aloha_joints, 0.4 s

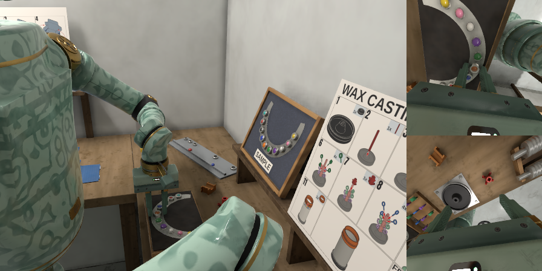R joints 61 59 -58 103 112 -116 81, 456 -342 962, 0 0 -100, -8 -100 0, 110. L joints 49 37 -76 126 93 -120 46, 309 126 873, 0 -1 -100, -97 -23 0, 27. Torso joints 367. Base. Camera 417 -594 1394, 2 92 -39, 100 -1 1
[0.859, 0.650, -1.319, 2.202, 1.623, -2.103, 0.800, 0.24, 1.057, 1.034, -1.013, 1.798, 1.959, -2.028, 1.418, 1.00, 0.367, 0.000, 0.000, 0.000]

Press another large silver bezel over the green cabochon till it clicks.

[0.878, 0.656, -1.320, 2.216, 1.650, -2.113, 0.820, 0.24, 1.057, 1.034, -1.014, 1.797, 1.959, -2.028, 1.418, 1.00, 0.367, 0.000, 0.000, 0.000]
